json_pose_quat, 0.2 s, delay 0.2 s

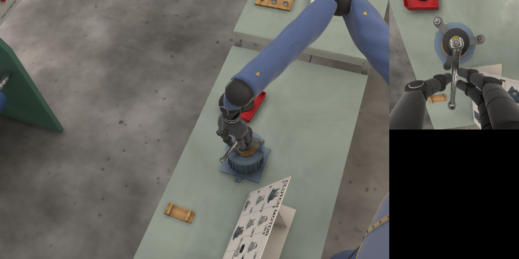R 714 -13 246, -1 0 -100, -100 5 1, 8, tips 0 -15 176, 15 16 178, -15 15 178. Base. Camera 239 701 1700, 37 -40 -84, -83 -54 -11
{"arm": {"position": [0.714, -0.013, 0.246], "rotation": [0.003, 0.690, -0.724, -0.001], "gripper": 0.008, "thumb": [0.000, -0.015, 0.176], "index": [0.015, 0.016, 0.178], "middle": [-0.015, 0.015, 0.178]}, "base": [0.000, 0.000, 0.000]}

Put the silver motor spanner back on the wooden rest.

{"arm": {"position": [0.711, -0.013, 0.245], "rotation": [0.003, 0.702, -0.712, -0.002], "gripper": 0.000, "thumb": [0.000, -0.004, 0.172], "index": [0.015, 0.003, 0.173], "middle": [-0.015, 0.004, 0.174]}}
